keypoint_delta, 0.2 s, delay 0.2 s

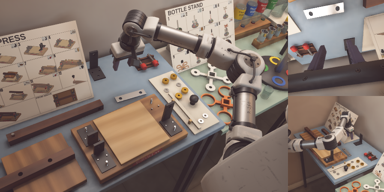R 5 721 791, -12 97 21, -86 0 -51, 50. Base. Camera 1666, 9 74 66, 99 -12 0

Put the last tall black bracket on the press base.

R416509576501500501499500505
